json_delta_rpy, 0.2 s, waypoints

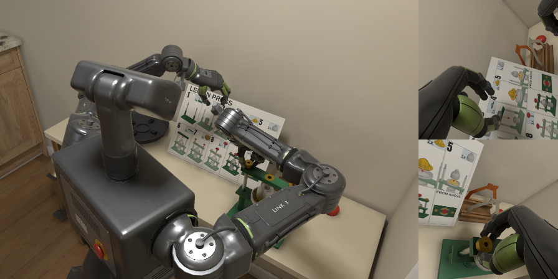R 469 18 238, 0 0 -100, 97 -25 0, 21, tips 14 28 124, 24 64 125, 6 63 125, -10 42 56, -22 41 51. L 522 239 334, 31 2 -95, -73 64 -23, 34, tips 14 -22 124, 24 -71 125, 6 -71 125, -10 -40 66, -21 -39 60. Base. Camera -222 -473 977, 56 55 -62, 73 -68 7

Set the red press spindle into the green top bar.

{"right": {"position": {"x": 0.7, "y": 0.2, "z": 0.3}, "rotation": {"roll": -0.4, "pitch": -0.5, "yaw": -50.0}, "grip": 0.06, "thumb": {"thumb_x": 2.2, "thumb_y": 16.8, "thumb_z": -5.1}, "index": {"index_x": -1.5, "index_y": -7.0, "index_z": -2.4}, "middle": {"middle_x": 0.7, "middle_y": -6.8, "middle_z": -3.2}, "ring": {"ring_x": -0.1, "ring_y": 0.1, "ring_z": -0.1}, "little": {"little_x": 0.8, "little_y": -0.9, "little_z": 0.8}}, "left": {"position": {"x": 0.0, "y": -0.8, "z": 0.2}, "grip": 0.37, "thumb": {"thumb_x": 0.1, "thumb_y": 0.8, "thumb_z": 0.0}, "index": {"index_x": 0.0, "index_y": -0.5, "index_z": 0.0}, "middle": {"middle_x": 0.0, "middle_y": 0.5, "middle_z": -0.4}, "ring": {"ring_x": 0.0, "ring_y": 0.1, "ring_z": 0.0}, "little": {"little_x": -0.3, "little_y": -1.0, "little_z": -1.3}}, "base": {"forward": 0.0, "left": 0.3, "turn_left": 0.0}}
